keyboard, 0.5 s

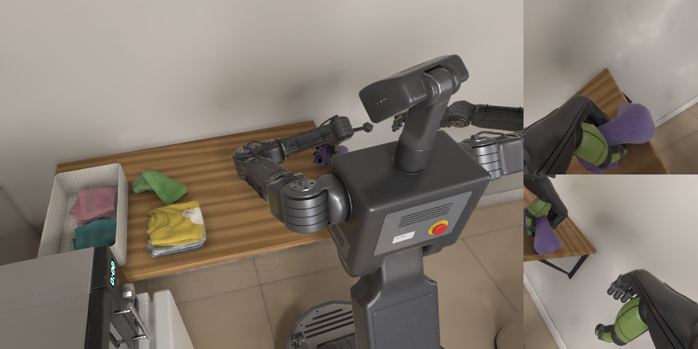R 469 861 1047, -16 97 20, -61 -26 75, 53, tips 15 13 125, 21 80 125, 4 80 125, -12 81 121, -27 83 110. L 203 914 1009, -1 100 -1, 23 0 -97, 14, tips 21 -20 125, 20 -50 125, 4 -47 125, -12 -47 122, -28 -88 109. Base. Camera 1863, -2 71 71, 100 3 0

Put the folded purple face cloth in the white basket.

R> x1 L> d1 f19 s1 x13
